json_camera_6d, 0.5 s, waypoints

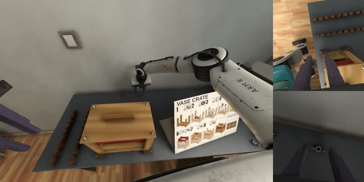R 24 7 738, -4 50 86, 99 -10 10, 53. L -279 121 234, 0 69 72, -7 -72 69, 30. Base. Head -12 46. Camera 580, 0 -69 -72
{"right": {"position": [0.024, 0.007, 0.738], "rotation": [-0.140, -0.860, 0.491, 0.989, -0.103, 0.102], "gripper": 0.053}, "left": {"position": [-0.279, 0.121, 0.234], "rotation": [-0.997, 0.053, -0.049, -0.072, -0.718, 0.692], "gripper": 0.030}, "base": [0.000, 0.000, 0.000], "head": [-0.211, 0.803]}

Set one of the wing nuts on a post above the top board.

{"right": {"position": [0.025, 0.026, 0.758], "rotation": [-0.132, -0.861, 0.492, 0.991, -0.097, 0.096], "gripper": 0.053}, "left": {"position": [-0.279, 0.121, 0.234], "rotation": [-0.997, 0.053, -0.050, -0.073, -0.717, 0.693], "gripper": 0.030}, "base": [0.000, 0.000, 0.000], "head": [-0.211, 0.803]}
